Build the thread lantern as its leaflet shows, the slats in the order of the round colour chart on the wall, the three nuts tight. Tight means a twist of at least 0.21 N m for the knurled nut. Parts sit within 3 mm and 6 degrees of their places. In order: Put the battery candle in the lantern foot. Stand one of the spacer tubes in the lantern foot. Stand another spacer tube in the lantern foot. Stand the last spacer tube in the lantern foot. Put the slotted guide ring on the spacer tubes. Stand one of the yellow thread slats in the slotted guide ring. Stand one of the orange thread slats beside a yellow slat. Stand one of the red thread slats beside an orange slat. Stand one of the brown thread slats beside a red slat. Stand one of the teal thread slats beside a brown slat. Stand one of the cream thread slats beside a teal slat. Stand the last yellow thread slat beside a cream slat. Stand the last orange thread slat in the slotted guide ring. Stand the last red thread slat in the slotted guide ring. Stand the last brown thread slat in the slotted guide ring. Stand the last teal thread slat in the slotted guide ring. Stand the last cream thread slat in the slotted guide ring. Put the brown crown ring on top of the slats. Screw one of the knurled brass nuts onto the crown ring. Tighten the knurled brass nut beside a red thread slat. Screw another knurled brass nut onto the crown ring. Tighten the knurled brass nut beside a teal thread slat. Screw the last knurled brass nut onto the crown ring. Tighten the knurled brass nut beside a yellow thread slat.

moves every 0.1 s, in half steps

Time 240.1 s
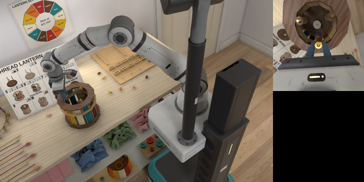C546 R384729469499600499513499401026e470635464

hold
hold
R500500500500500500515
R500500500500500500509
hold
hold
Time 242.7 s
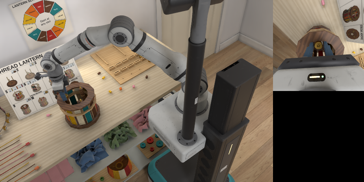C546 R384729469499600499485501599035e470635464

R500500500500500500486
hold
hold
hold
R500500500500508500500
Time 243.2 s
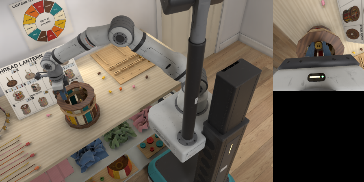C546 R384729469499600499485501599027e470635464

R500500500500546500493
R500500500500588500500
R500500500500614500504
R500500500500618500500
R502500499499620498500
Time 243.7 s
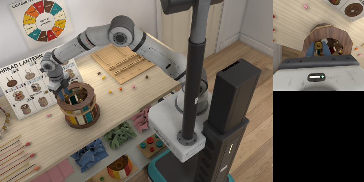C546 R384729469499600499553501585026e470635464

R501500497499620498500
R499500498500620500500
R499500498500618500500
R499500498500620500500
R499500498500620500500
